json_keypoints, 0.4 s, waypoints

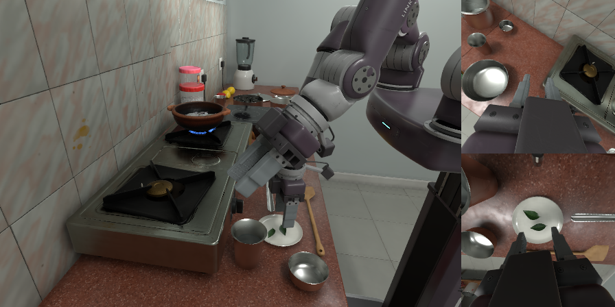R 365 156 57, 0 0 -100, 30 -95 0, 53. L 457 368 281, 64 29 -71, 42 -91 1, 34. Base. Camera 415 739 511, 14 -88 -44, -99 -17 2
{"right": {"points": [365.5, 155.9, 176.8, 354.3, 190.5, 56.8, 376.1, 120.7, 56.9]}, "left": {"points": [379.6, 333.2, 365.8, 468.0, 343.9, 281.0, 445.5, 392.4, 280.6]}, "base": [0.0, 0.0, 0.000]}

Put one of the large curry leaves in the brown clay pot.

{"right": {"points": [366.0, 154.8, 135.5, 355.2, 189.4, 15.4, 375.8, 119.4, 15.6]}, "left": {"points": [379.7, 333.2, 365.8, 468.1, 343.9, 281.0, 445.5, 392.4, 280.5]}, "base": [0.0, -0.1, 0.000]}
